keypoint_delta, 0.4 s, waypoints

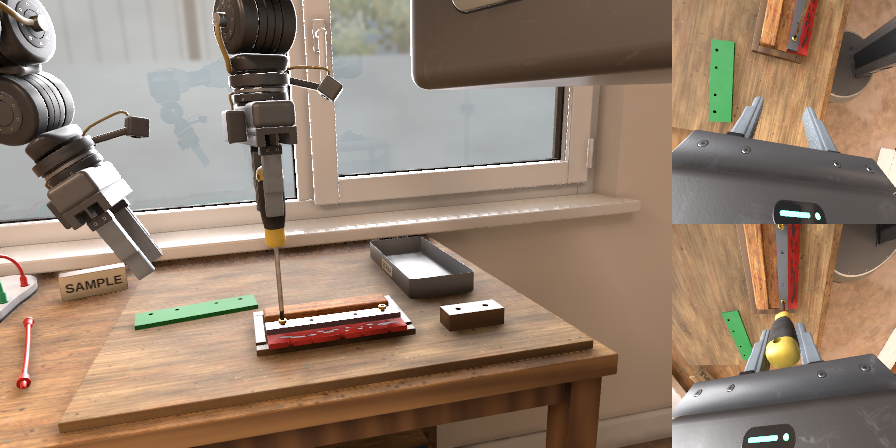R -87 107 586, 0 100 0, 40 0 -92, 33. L -237 163 560, 47 88 10, 20 0 -98, 56. Camera 1048, -1 23 97, 100 5 0

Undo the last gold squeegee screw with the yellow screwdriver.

R502503498503500461499500538 L500500500499500504501500495
